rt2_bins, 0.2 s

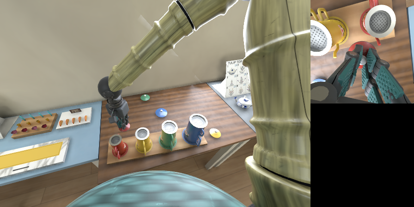R 488 152 988, 1 -1 -100, 35 94 0, 11. Base. Camera 132 -3 1489, 70 -2 -71, -3 -100 0

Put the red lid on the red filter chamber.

0 99 146 127 128 128 128 254 128 128 128
